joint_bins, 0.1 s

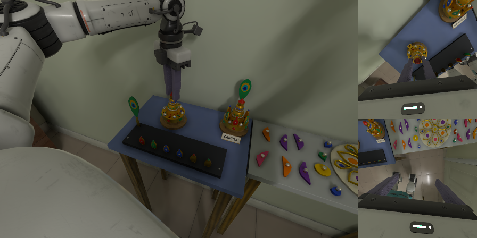R joints 155 25 -126 81 -35 102 -138, 404 -175 362, 0 0 -100, 0 -100 0, 128. L joints 112 57 -105 86 -79 94 -168, 498 367 114, 0 0 -100, -28 -96 0, 31. Torso joints 215. Base. Head 38 43. Camera 135 52 437, 58 46 -68, 62 -78 0

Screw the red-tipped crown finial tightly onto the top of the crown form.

128 128 128 128 128 128 128 255 128 128 128 128 128 128 128 73 128 128 128 128 128 128
